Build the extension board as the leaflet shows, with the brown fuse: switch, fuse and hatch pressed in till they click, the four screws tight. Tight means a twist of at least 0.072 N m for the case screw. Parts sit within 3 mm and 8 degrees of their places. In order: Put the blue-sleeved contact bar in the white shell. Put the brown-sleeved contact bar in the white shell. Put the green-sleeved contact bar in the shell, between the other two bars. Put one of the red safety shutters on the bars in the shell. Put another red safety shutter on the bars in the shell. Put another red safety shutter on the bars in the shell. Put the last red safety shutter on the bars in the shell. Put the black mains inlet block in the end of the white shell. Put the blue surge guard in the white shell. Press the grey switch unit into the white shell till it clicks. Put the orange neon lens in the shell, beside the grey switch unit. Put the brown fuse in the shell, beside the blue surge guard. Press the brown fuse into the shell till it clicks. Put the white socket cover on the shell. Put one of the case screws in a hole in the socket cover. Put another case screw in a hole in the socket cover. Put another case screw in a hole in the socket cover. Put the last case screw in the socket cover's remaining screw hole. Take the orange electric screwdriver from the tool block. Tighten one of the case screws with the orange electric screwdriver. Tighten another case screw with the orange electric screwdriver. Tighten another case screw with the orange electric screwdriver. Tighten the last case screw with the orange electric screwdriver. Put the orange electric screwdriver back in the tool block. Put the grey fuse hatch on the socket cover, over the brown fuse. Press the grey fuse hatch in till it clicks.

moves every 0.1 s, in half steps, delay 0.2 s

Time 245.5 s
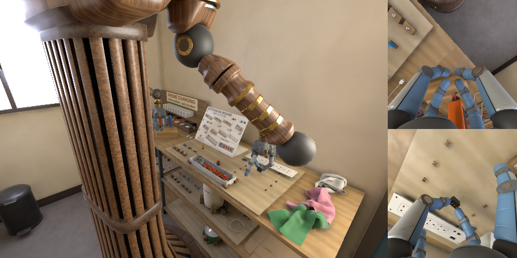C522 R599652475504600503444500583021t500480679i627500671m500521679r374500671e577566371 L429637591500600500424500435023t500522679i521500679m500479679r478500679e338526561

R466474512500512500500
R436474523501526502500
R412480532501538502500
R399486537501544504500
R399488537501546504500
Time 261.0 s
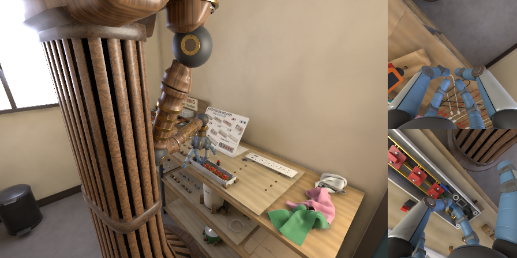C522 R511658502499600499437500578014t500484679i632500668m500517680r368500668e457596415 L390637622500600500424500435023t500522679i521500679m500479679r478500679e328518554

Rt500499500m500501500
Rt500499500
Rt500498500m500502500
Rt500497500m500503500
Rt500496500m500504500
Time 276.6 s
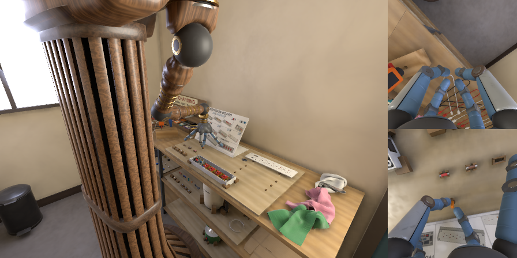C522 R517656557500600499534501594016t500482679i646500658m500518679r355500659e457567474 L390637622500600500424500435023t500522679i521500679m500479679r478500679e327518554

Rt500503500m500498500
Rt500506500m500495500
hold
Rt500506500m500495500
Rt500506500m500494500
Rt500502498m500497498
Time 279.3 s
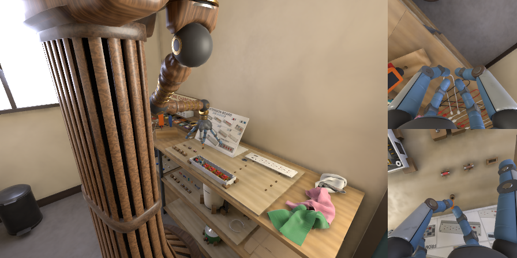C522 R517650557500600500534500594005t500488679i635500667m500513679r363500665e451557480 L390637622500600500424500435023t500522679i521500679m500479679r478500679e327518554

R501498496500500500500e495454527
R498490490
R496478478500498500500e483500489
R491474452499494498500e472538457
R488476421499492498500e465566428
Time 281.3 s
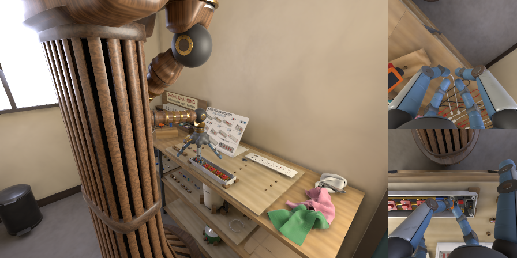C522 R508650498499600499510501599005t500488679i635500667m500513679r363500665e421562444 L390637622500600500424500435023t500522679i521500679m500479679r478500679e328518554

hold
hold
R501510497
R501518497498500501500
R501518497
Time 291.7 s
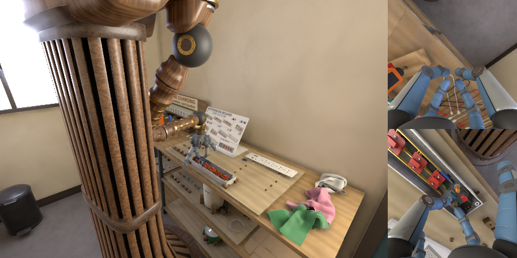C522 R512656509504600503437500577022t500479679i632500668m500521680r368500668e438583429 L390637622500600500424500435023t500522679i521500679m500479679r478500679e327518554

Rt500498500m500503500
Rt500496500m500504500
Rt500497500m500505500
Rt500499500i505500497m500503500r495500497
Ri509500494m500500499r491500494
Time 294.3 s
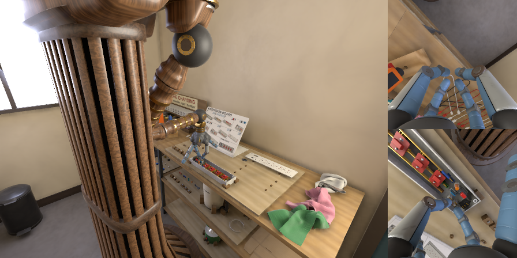C522 R511653509504600503437500578012t500485679i646500658m500517679r355500659e437582430 L390637622500600500424500435023t500522679i521500679m500479679r478500679e327518554

Rt500506500m500494500
Rm500495500
R501500497499500503500t500502500
R504502499497500503500t500507496i499500501m500490494r500500499
R504504499496502506500i493500506m500489494r506500505
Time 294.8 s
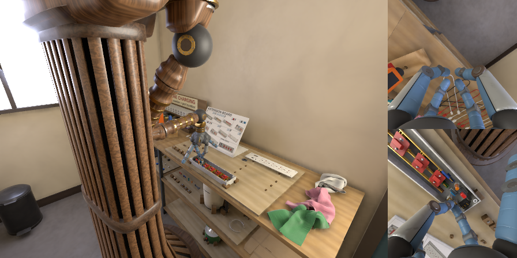C522 R511653509504600503437500578000t500493680i646500658m500510680r355500659e437582430 L390637622500600500424500435023t500522679i521500679m500479679r478500679e327518554

R504506499496502506500t500504498m500494497r506500505
R501508497t500504498i493500505m500494497
R501508497t500503498i496500503m500495497
R499512498t500510494i496500503m500485491
R499514498t500518488i493500505m500474482r499500499
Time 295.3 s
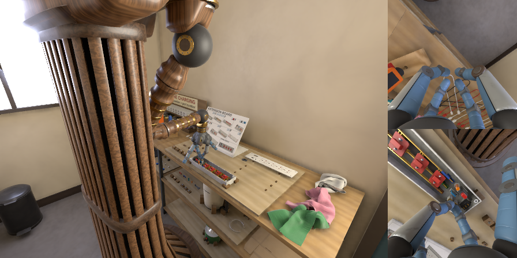C522 R512654509500600500437500578000t500493679i640500663m500509679r363500666e440582434 L390637622500600500424500435023t500522679i521500679m500479679r478500679e327518554

R499514498t500521486i492500505m500470478r502500501
R501516496i492500505r503500502
R501518496i492500505r503500502
Ri492500505
R501512496i491500505r499500499
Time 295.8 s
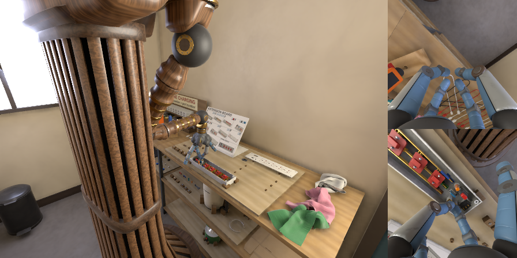C522 R512655509500600500437500578000t500495678i630500670m500508678r370500670e440583433 L390637622500600500424500435023t500522679i521500679m500479679r478500679e328518554

R501502496i494500503
R501488496t500517489i499500500m500475482r495500496e496494508
R501470496t500503495i512500493m500491492r486500490e493490511
R499456498t500487501i517500490m500510499r487500491e493490511
R499456496500500500500t500482501i516500490m500517501r481500485e497492510
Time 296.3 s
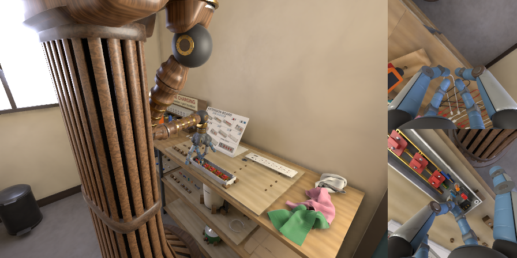C522 R512655509500600500437500578000t500494678i620500675m500508678r375500674e440582434 L390637622500600500424500435023t500522679i521500679m500479679r478500679e328518554

R501470496t500483502i515500489r487500490e499496509
R501488497i511500491e501498508
Rt500497500i508500493
Rr497500497
Ri503500497
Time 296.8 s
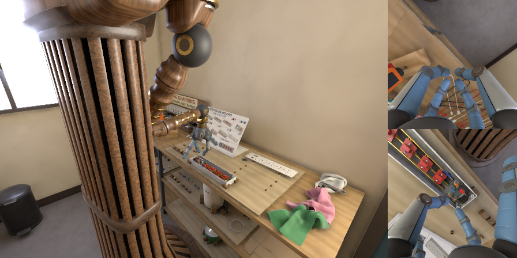C522 R512646509500600500437500578028t500476679i643500660m500523679r357500660e438581435 L390637622500600500424500435023t500522679i521500679m500479679r478500679e327518554

Ri504500496r499500499
hold
Rt500496502i502500498m500504502r502500502
Rt500476507i494500505m500525507r510500508
Rt500448508i481500513m500555507r523500516
Rt500429500i475500515m500573500r531500519
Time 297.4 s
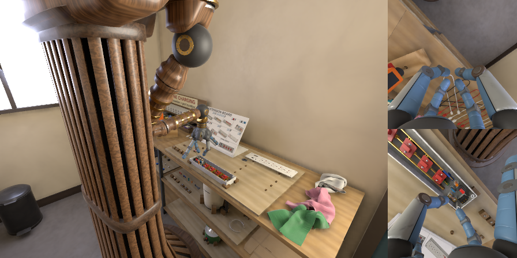C522 R512646509500600500437500578034t500473680i643500661m500527680r355500658e438581435 L390637622500600500424500435023t500522679i521500679m500479679r478500679e327518554

Rt500441494i479500511m500563493r527500514
Rt500464491i485500505
Rt500485495i492500502
hold
hold
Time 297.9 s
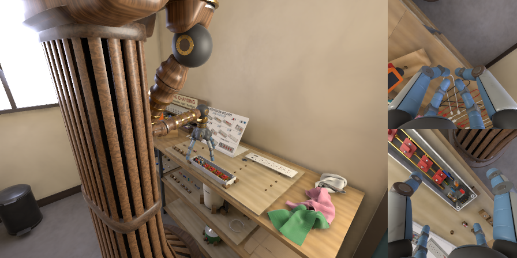C522 R512646509500600500437500578190t500395681i614500678m500604681r388500678e438581435 L390637622500600500424500435023t500522679i521500679m500479679r478500679e327518554

hold
Rt500501500e509508495
Re525524482
Re538534471
Re543534472
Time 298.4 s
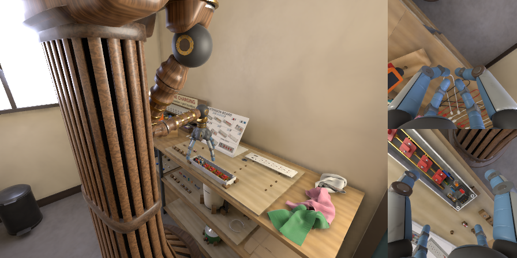C522 R512646509500600500437500578195t500390679i610500679m500610679r390500679e439582435 L390637622500600500424500435023t500522679i521500679m500479679r478500679e327518554

Re545532473
Re546530475
Re549528476
Re549528476
Re549526478
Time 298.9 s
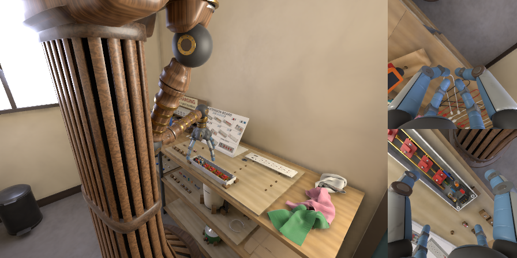C522 R512646509501600500437501578195t500391679i610500679m500610679r390500679e450591426 L390637622500600500424500435023t500522679i521500679m500479679r478500679e327518554

Re550524480
Re553522481
Re553520483
Re553518483
Re554516485
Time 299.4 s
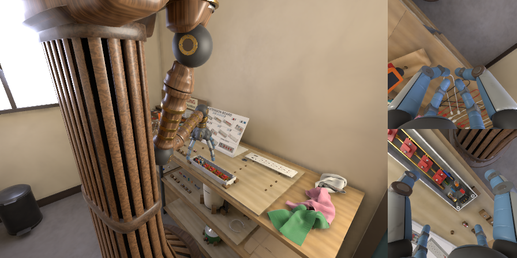C522 R512646509501600500437501578195t500391679i610500679m500610679r390500679e463598419 L390637622500600500424500435023t500522679i521500679m500479679r478500679e327518554

Re555514486
R506498493t500504500i496500500m500496500r504500500e549512488
R520498484t500509500i490500500m500491500r510500500e531508491
R542498474t500511500i489500500m500489500r512500500e519504493
R569498468t500510500i489500500m500489500r511500500e526504497
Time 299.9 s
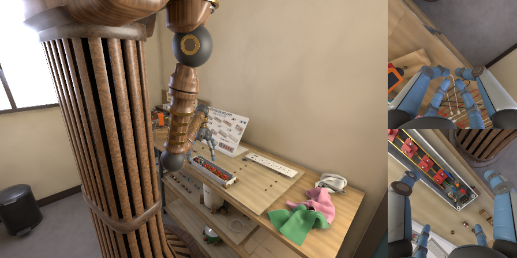C522 R513646508501600500437501578195t500393679i607500679m500607679r393500679e477602414 L390637622500600500424500435023t500522679i521500679m500479679r478500679e327518554

R592498466t500507500i489500500m500489500r511500500e544506499
R604498470t500505500i489500500m500489500r511500500e568508499
R606498474500502500500t500505500i489500500m500489500r512500500e588508496
R605498479500508500500t500506500i489500500m500489500r511500500
R606498480500516500500t500507500i496500500m500496500r505500500
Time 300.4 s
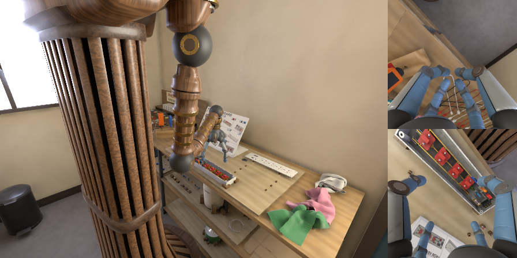C522 R535646501500600500437500578163t500407679i589500679m500589679r411500679e487603412 L390637622500600500424500435023t500522679i521500679m500479679r478500679e327518554

R606498482500524500500t500508500i496500500m500496500r504500500e636492471
R605498485502530499500t500503500i499500500m500499500r501500500e629484474
R608498486503532501500t500503500i489500500m500489500r512500500e609480484
R607498489503532501500t500500499i498500500m500498500r501500500
R605498491502532499500t500502500i498500500m500499500r501500500
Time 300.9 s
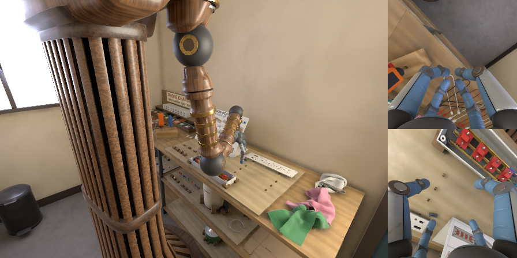C522 R564646497500600499455501589146t500416679i582500679m500582679r419500679e519603407 L390637622500600500424500435023t500522679i521500679m500479679r478500679e327518554

R606498493502532499500t500503500i504500500m500504500r495500500
R607500495502532499500
R607502495502532499500
R607502497502532499500
R606506499502530499500
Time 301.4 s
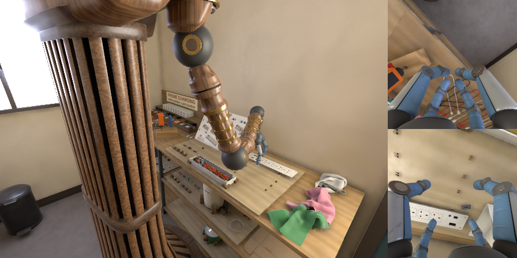C522 R594646496500600499484501599141t500419679i580500679m500580679r420500679e541596407 L390637622500600500424500435023t500522679i521500679m500479679r478500679e327518554

R601514503501528497500
R589518506501524497500
R562522505501514497500e542472516
R533522503
R515514499
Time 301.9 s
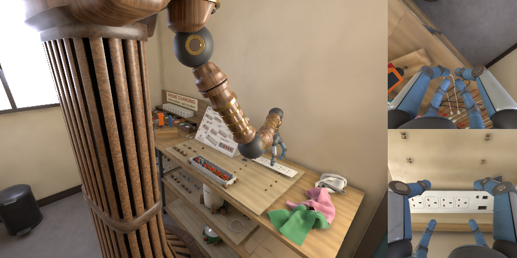C522 R620649498499600499510501599141t500419679i580500679m500580679r420500679e559586413 L390637622500600500424500435023t500522679i521500679m500479679r478500679e327518554

R503504497502500499500
hold
hold
hold
R500512500
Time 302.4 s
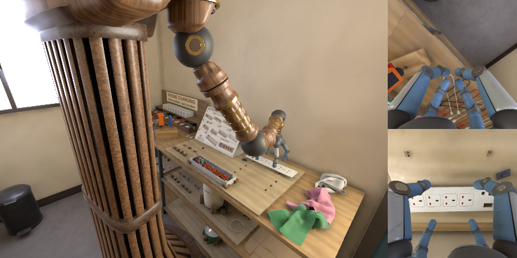C522 R623652498499600500511501599141t500419679i580500679m500580679r420500679e562584414 L390637622500600500424500435023t500522679i521500679m500479679r478500679e327518554

R498526501
R497532499
R499530498502498499500
R499524498
R499516498
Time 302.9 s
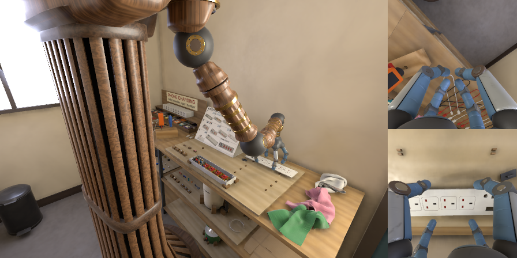C522 R623657499499600499511501599141t500419679i580500679m500580679r420500679e561584415 L390637622500600500424500435023t500522679i521500679m500479679r478500679e327518554

R499508496
hold
hold
Rt500504500i498500500m500498500r502500500
Rt500506500i496500500m500496500r505500500
hold
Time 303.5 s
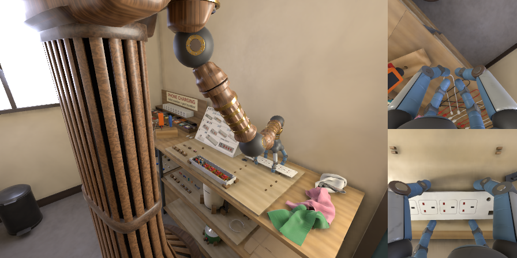C522 R623661499500600500510500599141t500419679i580500679m500580679r420500679e560585415 L390637622500600500424500435023t500522679i521500679m500479679r478500679e327518554

Ri496500500m500496500r505500500
Rt500502500i496500500m500496500r505500500
Rt500504500i496500500m500496500r505500500
Ri495500500m500496500r505500500
Rt500504500i495500500m500495500r505500500
Rt500499500i495500500r500499500
Rt500500499i499500500m500499500r501500500
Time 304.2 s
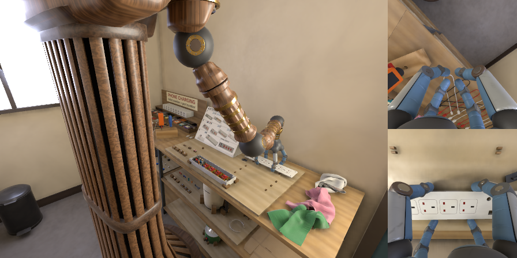C522 R623661499500600500510500599126t500428679i572500679m500573679r429500679e560585415 L390637622500600500424500435023t500522679i521500679m500479679r478500679e327518554

Rt500504499i495500499m500495499r506500499
Rt500508499i490501499m500490499r511500499
R501498497t500509499i487501498m500487498r514500498
R501492497r512499499
R499486498m501489499r512498499
R499478498t500507500
R501472497m502490499
R501472497
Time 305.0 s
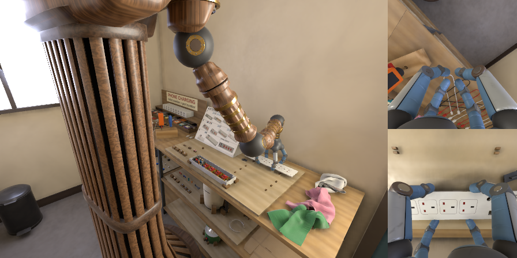C522 R623659499500600500510500599120t500430678i569499679m499569679r431501679e560585415 L390637622500600500424500435023t500522679i521500679m500479679r478500679e327518554

R501476496
R499484498
R501492497
Ri489503499m503490499r511497499
hold
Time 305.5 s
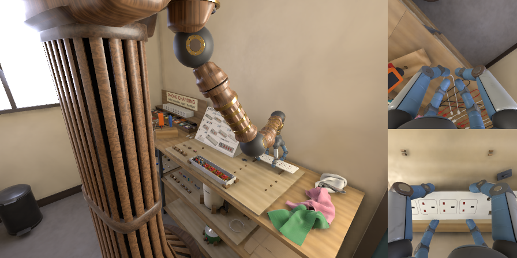C522 R623653499500600500510500599120t500430679i569499679m499569679r431501679e561585414 L390637622500600500424500435023t500522679i521500679m500479679r478500679e327518554

R499498498
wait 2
Rm504490499r511496499
R496494489
R488484473
R466480453
R439482439
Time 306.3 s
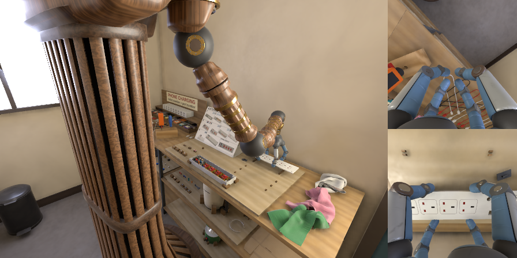C522 R623653498500600500510500599120t500430679i569499679m499569679r431501679e560585414 L390637622500600500424500435023t500522679i521500679m500479679r478500679e327518554

R418486438e419546459
R404488446
R398492459
R393494471
R389494483i489504499m505490499r511495499
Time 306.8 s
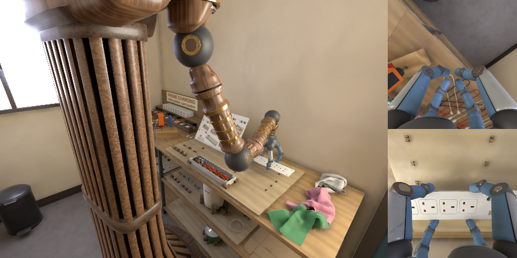C522 R606648484500600501510499599120t500430679i569499679m499569679r431501679e540596404 L390637622500600500424500435023t500522679i521500679m500479679r478500679e327518554

R388494492499500503500
R387496501
R388496509
R390496519
R394496530e413494523
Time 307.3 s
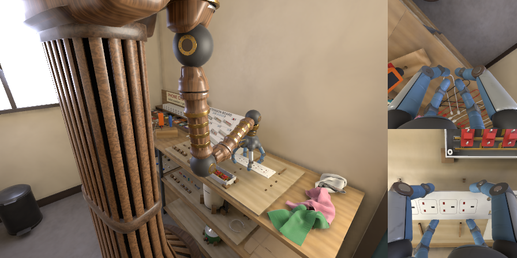C522 R579646480500600502510498599120t500430679i569499679m500569679r431501679e505604408 L390637622500600500424500435023t500522679i521500679m500479679r478500679e327518554

R398496542e434492518
R405496550499500503500e461494510
R424496549
R452496539
R475498524
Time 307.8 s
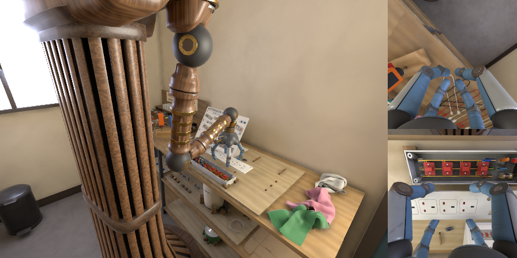C522 R550645488499600501510499599120t500430679i569499679m500569679r431501679e482603414 L390637622500600500424500435023t500522679i521500679m500479679r478500679e327518554

R491500510
R496500501
R499498498
Rt500508499i489505499r511494499
hold
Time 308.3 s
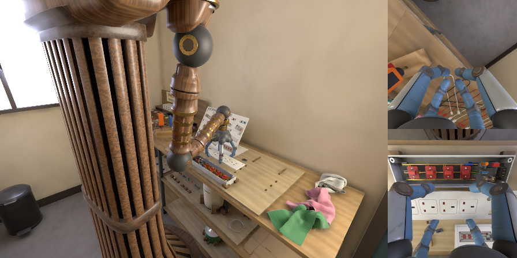C522 R541645496499600501510499599120t500430679i569499679m500569679r431501679e483603414 L390637622500600500424500435023t500522679i521500679m500479679r478500679e327518554

hold
Re490498508
Re475494518
Re467490525
Re463488528
Re462488529
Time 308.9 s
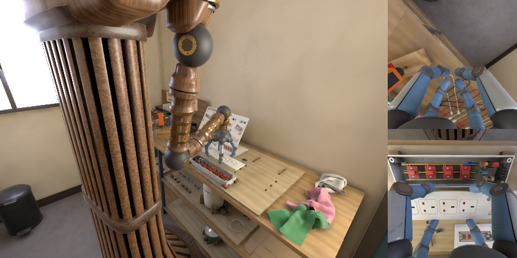C522 R541645496498600501510499599120t500430679i569499679m500569679r431500679e481602416 L390637622500600500424500435023t500522679i521500679m500479679r478500679e327518554

Re459486532
Re457482535
Re458480537
Re459478539
Ri488505499m506490500e459478540
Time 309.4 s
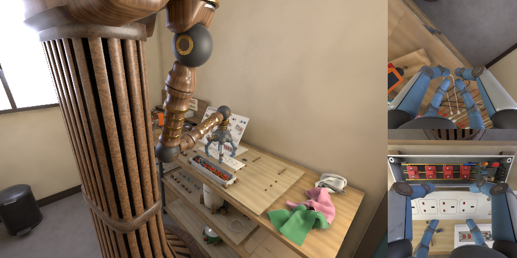C522 R541645496498600501510499599120t500430679i569499679m500569679r431500679e470598425 L390637622500600500424500435023t500522679i521500679m500479679r478500679e327518554

Re459474540
Re462472542
Re463470543
Re465470543
Re465466545
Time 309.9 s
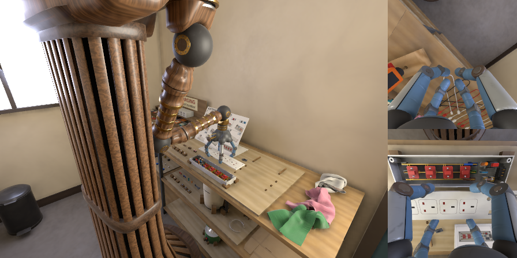C522 R541645496498600501510499600120t500430679i569499679m500570679r431500679e459592436 L390637622500600500424500435023t500522679i521500679m500479679r478500679e327518554

Re468464546
Re470462545
Re472460546
R493498492e471466532
R480500482e469482503
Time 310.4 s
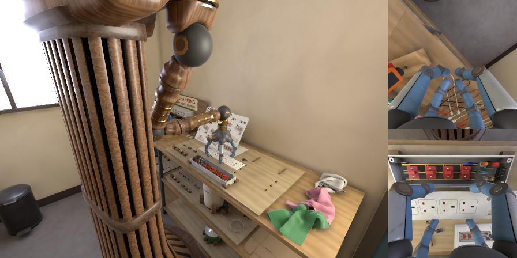C522 R541645496498600501510499599120t500430679i569499679m500570679r431500679e450582448 L390637622500600500424500435023t500522679i521500679m500479679r478500679e327518554

R467500469e462490478
R458500462e456490467
R455502459e453486466
R453502460500500500500e452484467
R462508467
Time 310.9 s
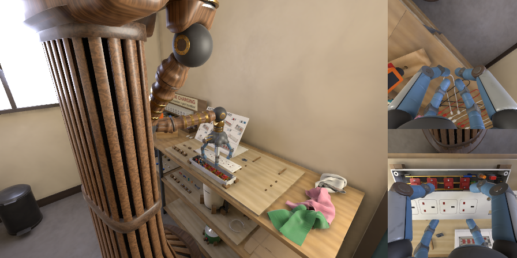C522 R533645490499600502510499599120t500430679i569499679m500570679r431500679e441577447 L390637622500600500424500435023t500522679i521500679m500479679r478500679e327518554

R475518477
R489526487
R495528493
R501522496
R501516497
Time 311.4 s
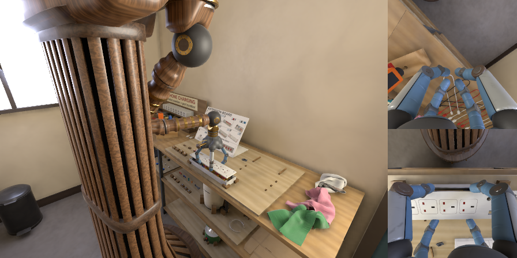C522 R526650484499600502510498599120t500430679i569499679m500570679r431500679e432575440 L390637622500600500424500435023t500522679i521500679m500479679r478500679e328518554

R499514498
R499512498
R499510498e498496505
R499508498
R499506498
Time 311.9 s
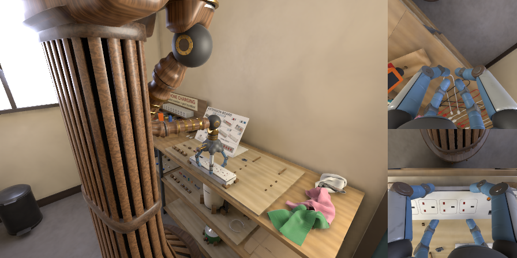C522 R526655484499600501510499599120t500430679i569499679m500570679r431500679e433576439 L390637622500600500424500435023t500522679i521500679m500479679r478500679e328518554

hold
hold
Ri488506499m506489499r511493499
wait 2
Rt500504500i494503500m503495500r505497500
Rt500501500i500499500m500499500r501500500
Rt500499500i501500500m500501500r499500500
R501500497t500498500i502500500m500502500r498500500
Rt500498500i502501500m501502500r498499500
Rt500497500i503501500m501503500r497499500
Rt500494500i506501500m501505500r493499500
Rt500495500r494499500
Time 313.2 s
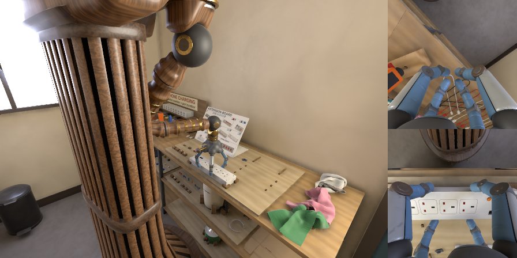C522 R526656484499600501510499599125t500427679i572499679m499572679r429501679e433575439 L390637622500600500424500435023t500522679i521500679m500479679r478500679e328518554

Rt500498500r497499500
Ri501500500
R499490498
R499474496
R501462496
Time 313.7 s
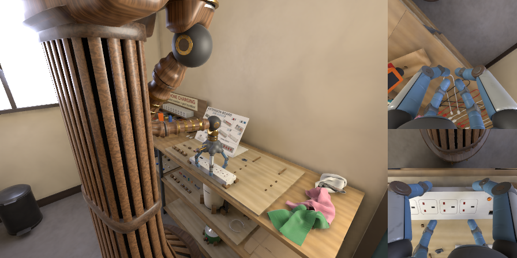C522 R526656484499600501510499599134t500423679i577500679m500576679r423500679e433575439 L390637622500600500424500435023t500522679i521500679m500479679r478500679e328518554

R501458497
R501468497
R501482497e497494510
hold
hold
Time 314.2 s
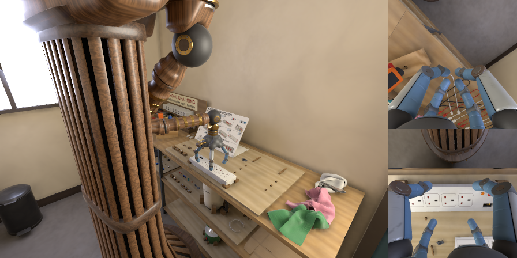C522 R526647484499600502510499599134t500423679i577500679m500576679r423500679e432574439 L390637622500600500424500435023t500522679i521500679m500479679r478500679e328518554

hold
Rt500498501i504500500m500502500r496500500
Rt500490502i522500500m500510501r484500500
Rt500480502i542500495m500522501r455500494
Rt500476501i548500490m500528500r442500484
Rt500480499i540500485m500524498r450500480
